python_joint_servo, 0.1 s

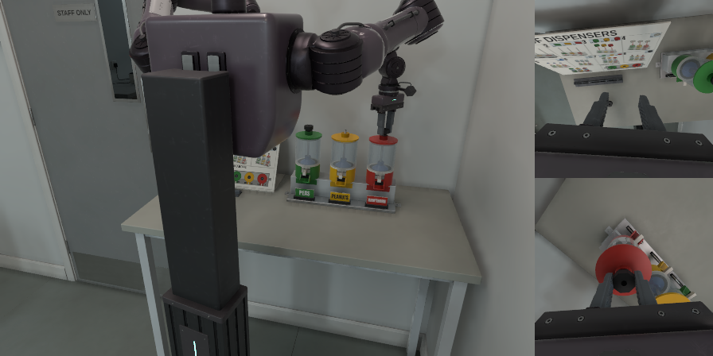R joints 108 25 -127 62 -72 27 -114, 617 -252 1139, -1 0 -100, -87 50 0, 31. L joints 129 31 -130 81 -78 35 132, 560 248 1260, 0 0 -100, 0 -100 0, 45. Torso joints 913. Base. Camera -650 -433 1491, 82 41 -39, 44 -90 -2
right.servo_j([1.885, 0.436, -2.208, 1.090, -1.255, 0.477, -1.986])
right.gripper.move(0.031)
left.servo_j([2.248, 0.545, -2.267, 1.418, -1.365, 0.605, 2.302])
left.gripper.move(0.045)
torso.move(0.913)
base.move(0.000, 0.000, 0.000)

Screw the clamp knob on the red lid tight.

right.servo_j([1.845, 0.451, -2.122, 1.058, -1.318, 0.424, -1.559])
right.gripper.move(0.000)
left.servo_j([2.249, 0.545, -2.267, 1.419, -1.366, 0.605, 2.302])
